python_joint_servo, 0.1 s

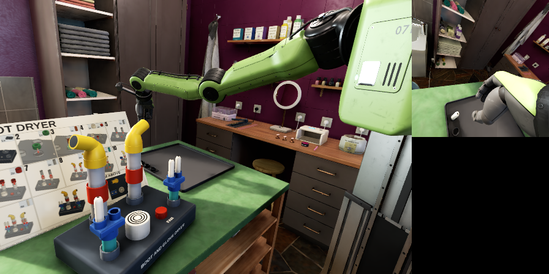R joints 46 48 38 -80 72, 471 -701 174, 6 4 -100, -27 -96 -5, 29, tips 15 24 125, 24 69 126, 7 69 126, -10 40 66. Torso joints 810. Base. Camera 521 273 431, -32 -90 -30, -95 31 7
arm.servo_j([0.805, 0.842, 0.660, -1.404, 1.249])
arm.gripper.move(0.029)
arm.move_thumb(0.015, 0.024, 0.125)
arm.move_index(0.024, 0.069, 0.126)
arm.move_middle(0.007, 0.069, 0.126)
arm.move_ring(-0.010, 0.040, 0.066)
torso.move(0.810)
base.move(0.000, 0.000, 0.000)

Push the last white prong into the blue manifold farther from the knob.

arm.servo_j([0.809, 0.846, 0.671, -1.419, 1.244])
arm.move_thumb(0.015, 0.025, 0.124)
arm.move_index(0.024, 0.068, 0.126)
torso.move(0.783)
